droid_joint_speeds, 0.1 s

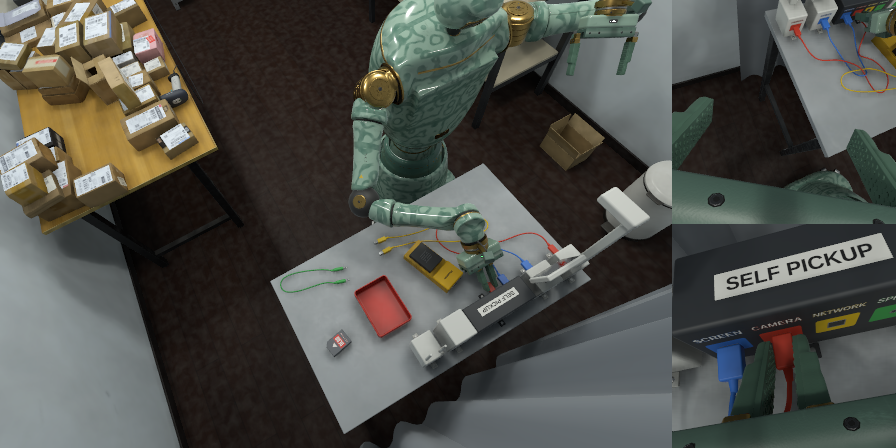R joints 64 36 -54 96 49 -83 -107, 683 -218 51, 73 0 -69, 0 -100 0, 16. L joints 101 62 -31 133 -119 123 -1, 406 225 363, 54 -37 -75, -53 -85 3, 110. Torso joints 226. Base. Camera 794 -640 1104, -43 12 -90, 47 87 -11

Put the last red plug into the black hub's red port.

[0.00, 0.00, 0.00, -0.01, 0.02, 0.01, -0.02, 0.64, 0.00, 0.00, 0.00, 0.00, 0.00, 0.00, 0.00, 0.00, 0.000, 0.000, 0.000, 0.00]
